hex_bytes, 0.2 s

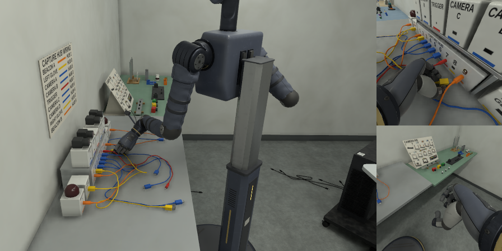R 246 535 1744, -46 85 -25, -48 0 88, 17, tips 17 24 106, 17 69 108, 6 43 74, -10 40 66, -21 39 60. L -345 761 1383, -62 78 12, 19 0 98, 13, tips 16 -28 124, 15 -67 126, 6 -44 74, -10 -40 66, -22 -40 59. Base. Camera 776, 2 40 92, 100 -5 0

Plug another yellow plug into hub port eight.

800800800800800800D1E800800800800800800800800800800800800800800800800800800800800800DBC800800800800800800800800800800800800800800800800800800
